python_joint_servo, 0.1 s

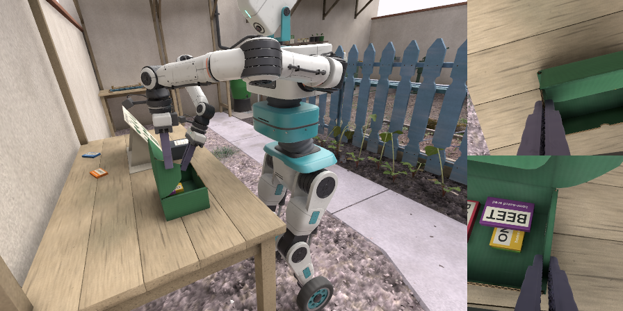R joints 100 27 -128 120 -133 64 -70, 468 -122 73, 50 -1 -86, -1 -100 0, 9. L joints 103 21 -103 76 -79 83 -133, 548 107 203, 5 0 -100, -11 -99 -1, 2. Torso joints 380. Base. Camera 615 808 510, -35 -85 -40, -91 41 -8
right.servo_j([1.751, 0.478, -2.230, 2.100, -2.324, 1.111, -1.214])
right.gripper.move(0.009)
left.servo_j([1.795, 0.370, -1.805, 1.334, -1.373, 1.445, -2.318])
left.gripper.move(0.002)
torso.move(0.380)
base.move(0.000, 0.000, 0.000)

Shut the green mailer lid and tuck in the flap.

right.servo_j([1.752, 0.482, -2.231, 2.100, -2.325, 1.103, -1.220])
right.gripper.move(0.006)
left.servo_j([1.787, 0.344, -1.801, 1.277, -1.337, 1.478, -2.264])
left.gripper.move(0.000)
